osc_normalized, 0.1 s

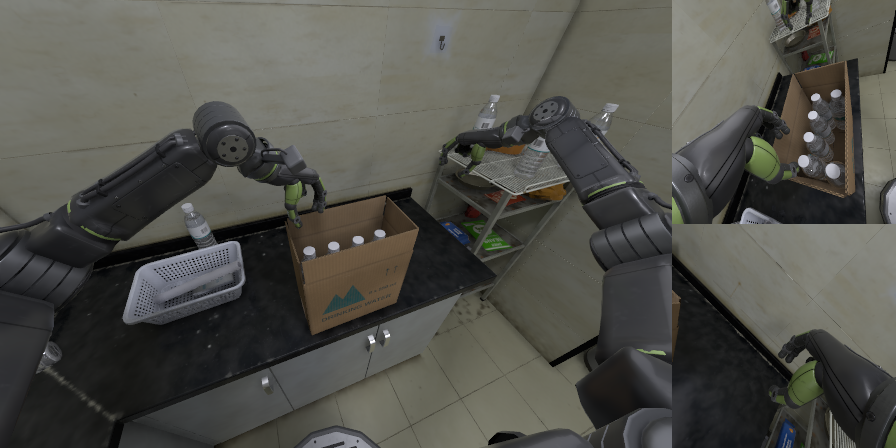R 620 -476 1143, 23 12 -97, 88 41 26, 46, tips 15 16 124, 23 78 126, 7 78 125, -10 40 66, -21 39 59. L 486 -41 1146, -5 -8 -100, -69 72 -2, 47, tips 15 -16 125, 24 -77 125, 7 -78 125, -10 -41 66, -21 -39 60. Base. Head -12 41. Camera 107 -21 1442, 74 -16 -65, -21 -98 0

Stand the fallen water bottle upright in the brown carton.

[0.000, 0.000, 0.000, 0.000, 0.000, 0.000, 0.03, 0.000, 0.000, 0.000, 0.000, 0.000, 0.000, 0.000, 0.000, 0.000, 0.000, 0.000, 0.000, 0.000, 0.000, 0.000, 0.116, 0.114, -0.002, -0.091, 0.010, 0.085, 0.04, 0.000, 0.000, 0.000, 0.000, 0.000, 0.000, 0.000, 0.000, 0.000, 0.000, 0.000, 0.000, 0.000, 0.000, 0.000, 0.000, 0.000, 0.000, 0.000, 0.000]
